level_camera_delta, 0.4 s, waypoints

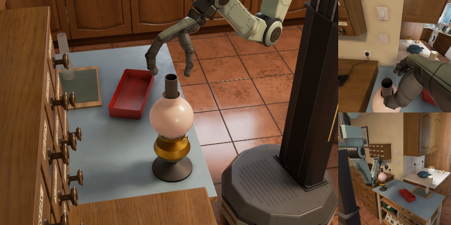R -5 759 1156, -5 86 -51, -99 0 11, 79, tips 20 8 148, 27 106 150, 5 106 150, -16 107 145. Base. Camera 1964, -1 62 78, 100 1 0

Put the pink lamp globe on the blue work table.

R499564480500500500484t500509500i500492500m500492500r500492500
